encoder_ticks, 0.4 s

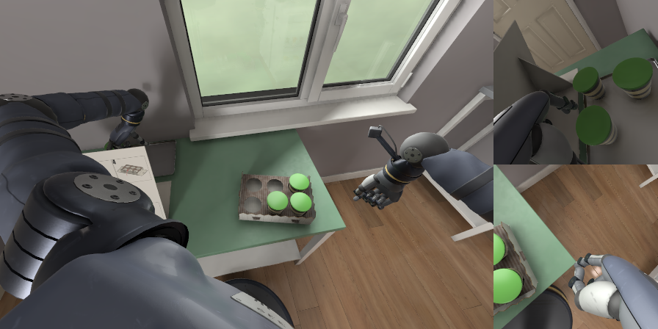R joints 78 27 -86 89 82 -88 92, 501 -61 938, -55 32 -77, 66 -39 -64, 0, tips 33 78 95, 29 109 121, 5 40 64, -10 37 59, -22 38 54. L joints 36 87 -63 69 74 -92 141, 263 725 880, 0 -1 -100, 92 -40 1, 96, tips 15 10 124, 24 -102 126, 6 -103 125, -10 -40 66, -22 -39 60. Torso joints 733. Head 36 52. Camera 111 44 1437, 50 36 -78, 58 -81 0
2933,2359,1065,3057,2984,1049,3091,0,33,78,95,29,109,121,5,40,64,-10,37,59,-22,38,54,2454,3038,1333,2833,2884,1001,3655,96,15,10,124,24,-102,126,6,-103,125,-10,-40,66,-22,-39,60,733,2453,2636

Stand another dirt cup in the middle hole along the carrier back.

2933,2359,1065,3058,2983,1049,3091,0,33,78,95,29,109,122,5,40,64,-10,37,59,-22,37,55,2428,3022,1319,2757,2909,1038,3643,96,15,9,124,24,-103,126,6,-104,125,-10,-41,66,-21,-39,59,733,2452,2636
